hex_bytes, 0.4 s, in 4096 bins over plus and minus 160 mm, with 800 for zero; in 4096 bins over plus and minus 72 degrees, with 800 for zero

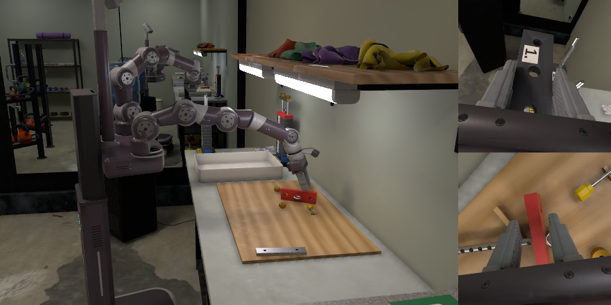R 324 573 1594, 34 94 -5, -36 8 -93, 38. L -213 233 2308, -13 51 85, 99 2 14, 50. Base. Camera 662, 0 26 97, 100 0 0

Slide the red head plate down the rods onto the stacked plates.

79580C8EE800800800994932B8EA768107FF7FB945800800800
